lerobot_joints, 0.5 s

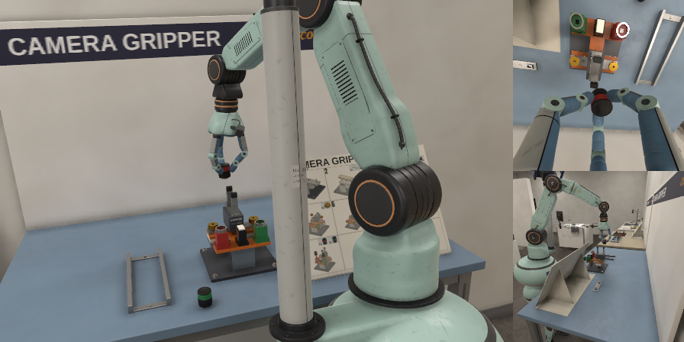R joints -22 17 97 1 59 -47, 449 198 246, 1 7 -100, 36 93 7, 24, tips 0 -16 145, 20 11 145, -20 11 145. Torso joints 301. Base. Camera -625 420 574, 92 -26 -30, -29 -96 -4
{"j1.pos": -22.4, "j2.pos": 16.6, "j3.pos": 96.9, "j4.pos": 1.3, "j5.pos": 58.9, "j6.pos": -47.0, "grip.pos": 17, "thumb_x.pos": 0.0, "thumb_y.pos": -15.8, "thumb_z.pos": 145.3, "index_x.pos": 19.5, "index_y.pos": 11.1, "index_z.pos": 145.2, "middle_x.pos": -19.6, "middle_y.pos": 10.8, "middle_z.pos": 145.4, "t1.pos": 301.2, "forward.pos": 0.0, "left.pos": 0.0, "turn_left.pos": 0.0}

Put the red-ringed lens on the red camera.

{"j1.pos": -30.0, "j2.pos": 11.3, "j3.pos": 112.8, "j4.pos": 2.7, "j5.pos": 49.8, "j6.pos": -65.8, "grip.pos": 7, "thumb_x.pos": 0.0, "thumb_y.pos": -3.7, "thumb_z.pos": 139.3, "index_x.pos": 2.3, "index_y.pos": 1.4, "index_z.pos": 136.2, "middle_x.pos": -1.3, "middle_y.pos": 1.4, "middle_z.pos": 136.0, "t1.pos": 301.2, "forward.pos": 0.0, "left.pos": 0.0, "turn_left.pos": 0.0}
